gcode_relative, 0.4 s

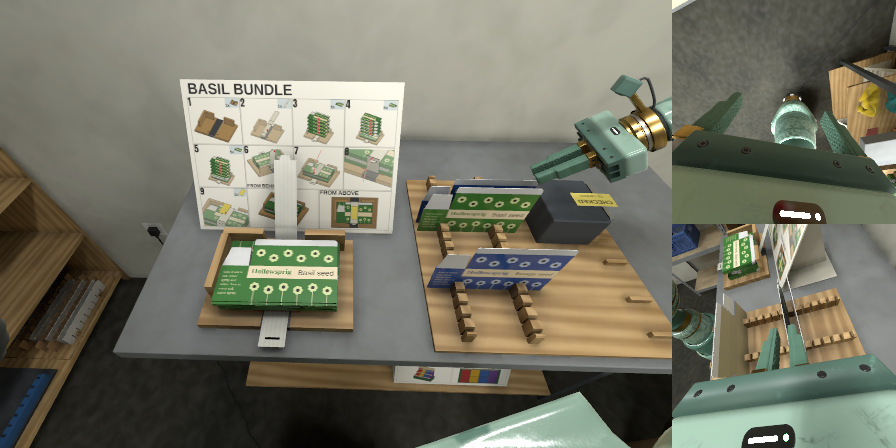R 446 -476 178, 24 75 -62, 95 -31 -2, 13. L 310 585 102, -6 -5 -100, 67 -74 0, 110. Base. Head -15 50. Camera 134 -20 538, 62 -17 -77, -26 -97 0

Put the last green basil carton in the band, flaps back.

T1 G91 G1 X-4.7 Y-20.5 Z-11.6 A-0.1 B-1.5 C1.2 S12.9
